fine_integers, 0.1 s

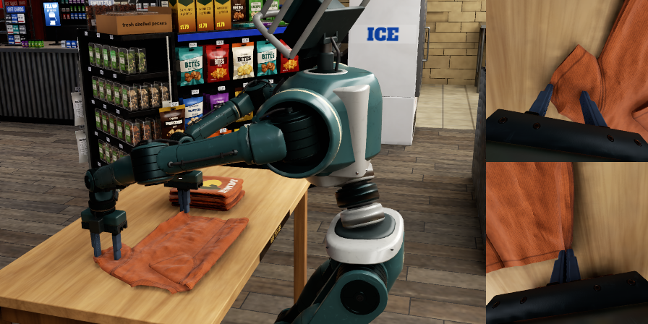R 492 -200 34, 0 1 -100, 100 -3 0, 2. L 585 107 14, 0 -1 -100, -100 5 0, 51. Base. Camera -203 1334 688, 30 -91 -29, -95 -30 -2
49193,-20049,3358,-22516,-21829,-98,214,58487,10673,1448,21644,-22731,141,5053,0,0,0

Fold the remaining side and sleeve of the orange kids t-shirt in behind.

49227,-20048,3310,-22511,-21831,-92,0,58482,10677,953,21627,-22731,121,5052,0,0,-5
